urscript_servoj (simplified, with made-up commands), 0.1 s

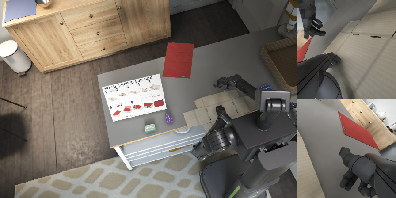R joints 31 13 -33 67 26 -51 0, 603 -109 785, 0 0 -100, 92 40 0, 0, tips 53 73 62, 17 34 97, 4 37 98, -7 27 58, -14 30 52. L joints 10 14 -58 96 -8 -60 43, 389 -25 738, 1 0 -100, -93 37 -1, 81, tips 13 31 89, 18 -110 89, 4 -112 90, -11 -111 87, -26 -105 70. Torso joints 774. Base. Camera -323 552 2518, 51 -6 -86, -30 -95 -12
right: servoj([0.5371, 0.2230, -0.5678, 1.1719, 0.4509, -0.8975, -0.0047])
right: rq_move(255)
right: set_thumb([0.053, 0.073, 0.062])
right: set_index([0.017, 0.034, 0.097])
right: set_middle([0.004, 0.037, 0.098])
right: set_ring([-0.007, 0.027, 0.058])
right: set_little([-0.014, 0.030, 0.052])
left: servoj([0.1748, 0.2523, -1.0119, 1.6792, -0.1463, -1.0453, 0.7468])
left: rq_move(0)
left: set_thumb([0.013, 0.031, 0.089])
left: set_index([0.018, -0.110, 0.089])
left: set_middle([0.004, -0.112, 0.090])
left: set_ring([-0.011, -0.111, 0.087])
left: set_little([-0.026, -0.105, 0.070])
set_torso([0.774])
set_base([0.000, 0.000, 0.0000])

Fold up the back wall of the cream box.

right: servoj([0.5704, 0.1627, -0.6031, 1.0485, 0.4766, -0.8250, -0.0745])
right: set_thumb([0.053, 0.072, 0.062])
right: set_middle([0.004, 0.038, 0.097])
right: set_ring([-0.007, 0.028, 0.056])
right: set_little([-0.013, 0.029, 0.053])
left: servoj([0.1201, 0.2874, -1.0119, 1.7025, -0.2812, -0.9137, 0.8108])
left: set_thumb([0.012, 0.031, 0.089])
left: set_index([0.018, -0.110, 0.090])
left: set_middle([0.007, -0.086, 0.101])
